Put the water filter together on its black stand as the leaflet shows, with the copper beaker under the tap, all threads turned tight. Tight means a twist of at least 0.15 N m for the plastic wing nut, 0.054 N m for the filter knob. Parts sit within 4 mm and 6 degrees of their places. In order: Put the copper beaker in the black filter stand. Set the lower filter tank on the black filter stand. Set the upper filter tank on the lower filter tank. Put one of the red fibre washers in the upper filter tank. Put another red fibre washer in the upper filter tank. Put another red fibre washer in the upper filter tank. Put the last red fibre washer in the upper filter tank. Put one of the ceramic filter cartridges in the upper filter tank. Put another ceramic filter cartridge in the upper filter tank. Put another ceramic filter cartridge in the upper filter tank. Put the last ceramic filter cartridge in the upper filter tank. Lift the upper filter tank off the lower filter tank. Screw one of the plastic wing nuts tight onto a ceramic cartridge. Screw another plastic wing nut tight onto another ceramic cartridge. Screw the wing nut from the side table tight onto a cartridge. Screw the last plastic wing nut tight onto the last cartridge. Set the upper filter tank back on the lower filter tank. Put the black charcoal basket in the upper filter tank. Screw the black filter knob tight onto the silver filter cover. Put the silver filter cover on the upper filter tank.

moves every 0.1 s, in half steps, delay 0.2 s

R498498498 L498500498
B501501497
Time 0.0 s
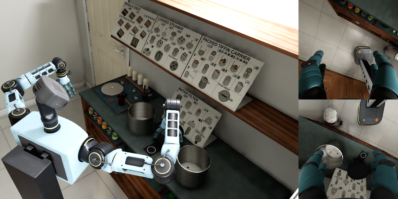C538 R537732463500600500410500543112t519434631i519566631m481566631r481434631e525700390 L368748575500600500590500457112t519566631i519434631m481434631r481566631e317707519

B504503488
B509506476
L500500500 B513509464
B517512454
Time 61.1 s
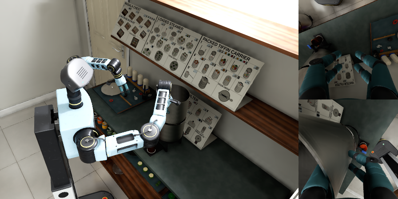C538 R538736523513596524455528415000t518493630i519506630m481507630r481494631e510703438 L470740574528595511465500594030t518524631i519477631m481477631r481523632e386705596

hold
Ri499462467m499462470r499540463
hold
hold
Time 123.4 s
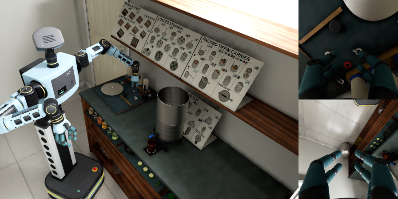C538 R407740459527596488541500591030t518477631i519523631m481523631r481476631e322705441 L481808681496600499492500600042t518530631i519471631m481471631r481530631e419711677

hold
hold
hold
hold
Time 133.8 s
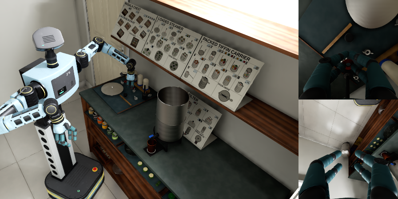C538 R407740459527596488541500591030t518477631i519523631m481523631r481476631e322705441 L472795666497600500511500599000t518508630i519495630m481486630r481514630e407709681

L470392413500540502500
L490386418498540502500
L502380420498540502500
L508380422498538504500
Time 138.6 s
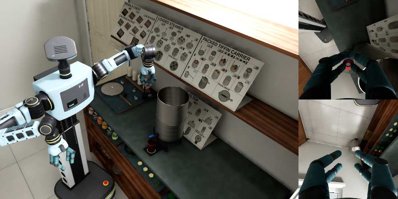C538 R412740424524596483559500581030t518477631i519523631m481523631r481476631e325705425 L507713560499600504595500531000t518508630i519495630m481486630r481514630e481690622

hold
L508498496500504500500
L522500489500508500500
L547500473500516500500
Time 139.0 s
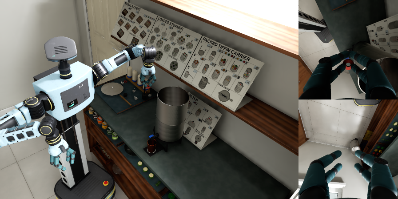C538 R413740424524596483559500581030t518477631i519523631m481523631r481476631e325705425 L507713560499600504595500531000t518508630i519495630m481486630r481514630e481690622

L569502460500522500500
L594502445500530498500
L610502435500536498500
L616502431498538498500e533464399
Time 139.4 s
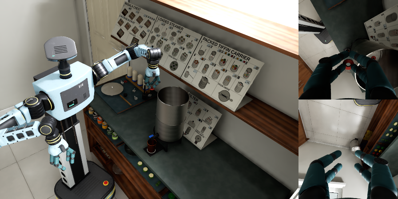C538 R413740424524596483559500581030t518477631i519523631m481523631r481476631e325705425 L516713555498600504597501522000t518508630i519495630m481486630r481514630e483687617

L614504433498538498500
L606514439498536496500
L596528445498532496500
L573556458500524496500
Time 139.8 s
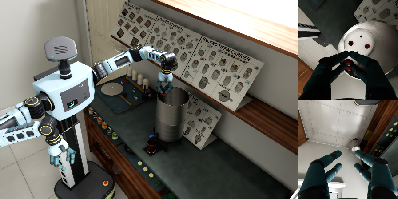C538 R413740424524596483559500581030t518477631i519523631m481523631r481476631e325705425 L535714544498600504600502501000t518508630i519495630m481486630r481514630e489681601

L549580471500516496500
L524600487
L510610498498504496500
L502618504
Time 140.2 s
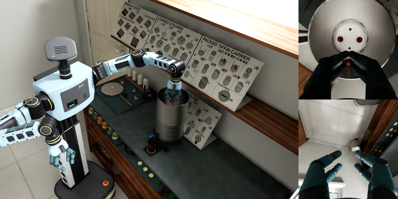C538 R413740423524596483559500581030t518477631i519523631m481523631r481476631e325705425 L547723536499600505599501487000t518508630i519495630m481486630r481514630e493683586

L498622504
L498614502
L498598500e506530504
L496574500e506522498
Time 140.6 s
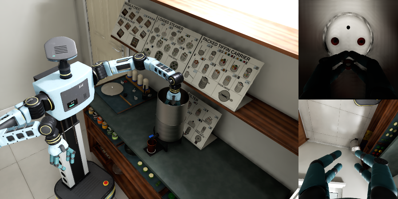C538 R412740424524596483559500581030t518477631i519523631m481523631r481476631e325705425 L548743536501600504599500486000t518508630i519495630m481486630r481514630e495690589

L496550502e502512500
L496528502
hold
hold
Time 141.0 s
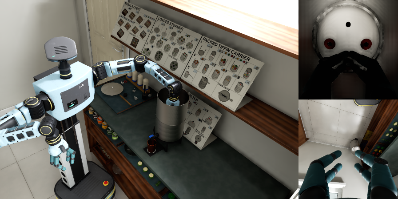C538 R413740424524596483559500581030t518477631i519523631m481523631r481476631e325705425 L548756536501600504599500486000t518508630i519495630m481486630r481514630e496695590

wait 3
L498498504
L500498504
hold
hold
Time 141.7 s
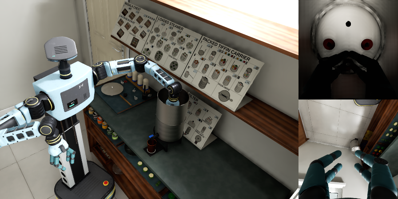C538 R413740424524596483559500581030t518477631i519523631m481523631r481476631e325705425 L548757536501600504599500486000t518508630i519495630m481486630r481514630e496695590

hold
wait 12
L496506502
L496512500
L496520500
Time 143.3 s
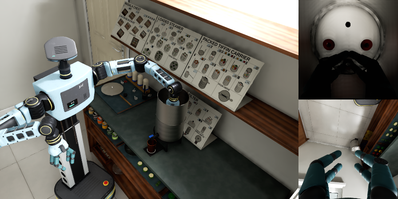C538 R413740424524596483559500581030t518477631i519523631m481523631r481476631e325705425 L548757536501600504599500486000t518508630i519495630m481486630r481514630e496695590

L496522500
L496520502
L498514502
L498506502
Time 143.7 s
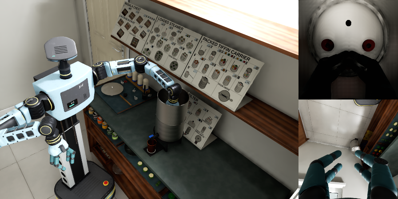C538 R413740424524596483559500581030t518477631i519523631m481523631r481476631e325705425 L548760536501600504599500486000t518508630i519495630m481486630r481514630e496696590

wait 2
Lt500499499
Lt500500499i500501499m500502500r500498500
Lt500505500i500494500m500499500r500501500
Lt500511501i500486501m500496501r500504501
Lt500512501i500485501m500495501r500505501
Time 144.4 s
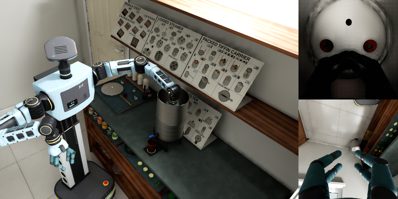C538 R413740424524596483559500581030t518477631i519523631m481523631r481476631e325705425 L548762536501600504599500486000t518509630i519495630m481486630r481514630e496697590

Lt500508501r500504501
Lt500503500
Li500498500
hold
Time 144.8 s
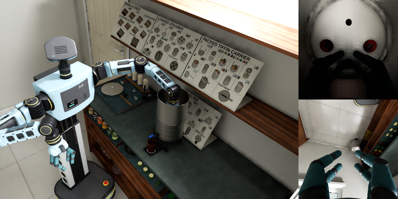C538 R413740424524596483559500581030t518477631i519523631m481523631r481476631e325705425 L548762536501600504599500486022t518520631i519482631m481482631r481518631e496697590

Lt500499500i500501500
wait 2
L498492502t500510500i500490500m500489500r500511500
L498480502i500490500
L498456502
L498432502
L498408502
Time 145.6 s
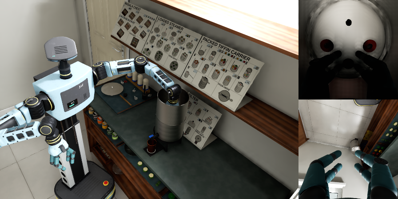C538 R413740424524596483559500581030t518477631i519523631m481523631r481476631e325705425 L548761536501600504599500486036t518527631i519474631m481475631r481525631e496696590

L498390500
L498374500
L496362502
L492360506502498500500
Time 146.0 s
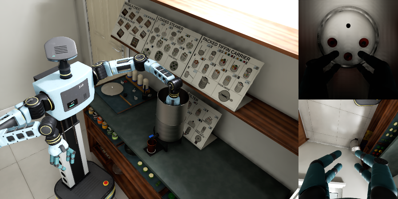C538 R413740424524596483559500581030t518477631i519523631m481523631r481476631e325705425 L548747536501600504599500486043t518530631i519471631m481471631r481530631e495692590

L484366514502492500500
L465390529502482500500e482456511
L447416549500470500500
L426448568500458502500
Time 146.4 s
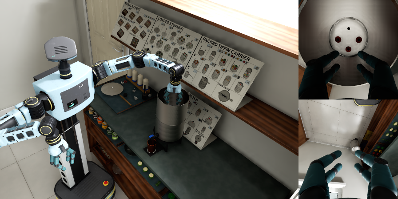C538 R413740424524596483559500581030t518477631i519523631m481523631r481476631e325705425 L547724537501600504599500488043t518530631i519470631m481471631r481530631e493684588

L414472582502450502500
L407486587502448502500
L412492582502450502500
L428496564502460502500
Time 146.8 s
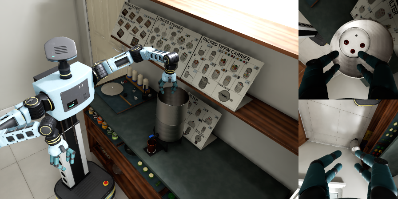C538 R412740424524596483559500581030t518477631i519523631m481523631r481476631e325705425 L537713546500600504600499509043t518530631i519470631m481471631r481530631e489681600

L449498545502472504500
L471500523502484504500
hold
hold
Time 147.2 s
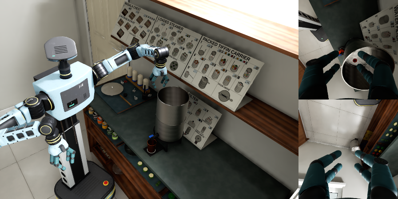C538 R412740424524596483559500581030t518477631i519523631m481523631r481476631e325705425 L524711558499600505594499533043t518530631i519470631m481471631r481530631e485685613

hold
L496500504500500500500
hold
hold
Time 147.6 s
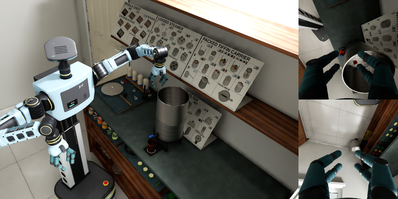C538 R413740424524596483559500581030t518477631i519523631m481523631r481476631e325705425 L523711558498600505593500536043t518530631i519470631m481471631r481530631e484686614

hold
B498501500
B490502500
B480505500
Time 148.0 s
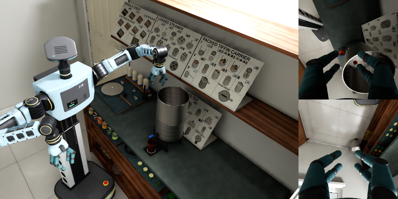C538 R413740424524596483559500581030t518477631i519523631m481523631r481476631e325705425 L523711559498600505593500536043t518530631i519470631m481471631r481530631e484686615

B468508500
B458511500
B449513499
B443514499
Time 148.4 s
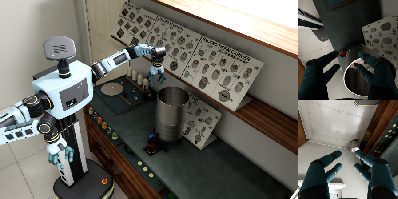C538 R409740428523596483559500581030t518477631i519523631m481523631r481476631e320705431 L519712563498600505593500536043t518530631i519470631m481471631r481530631e479686621

B437516499
B433517500
B432517500
B432517500
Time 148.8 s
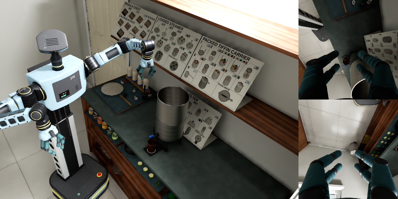C538 R392740448524596483559500581030t518477631i519523631m481523631r481476631e305705449 L503711583498600505593500536043t518530631i519470631m481471631r481530631e464686639

B434516499
B437516499
L500500498 B443514500
B451513500
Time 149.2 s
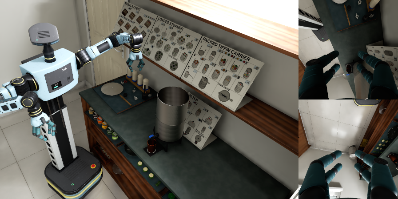C538 R373740470524596483559500581030t518477631i519523631m481523631r481476631e286705471 L484711605498600505593500536043t518530631i519470631m481471631r481530631e446686660

B460510500
B469508500
B480505500
L502500494 B491502500
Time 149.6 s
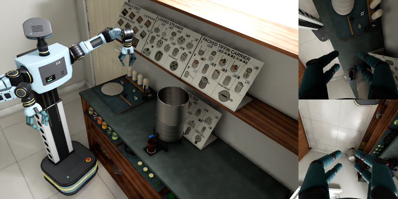C538 R359740487524596483559500581030t518477631i519523631m481523631r481476631e273705487 L470711622498600505593500536043t518530631i519470631m481471631r481530631e432686677

hold
hold
hold
hold
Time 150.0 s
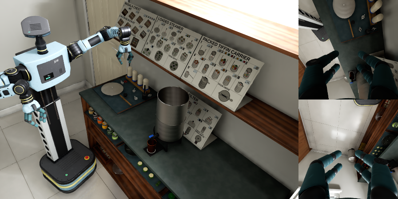C538 R356740491524596483559500581030t518477631i519523631m481523631r481476631e269705492 L466711626498600505593500536043t518530631i519470631m481471631r481530631e429686681

hold
hold
hold
hold
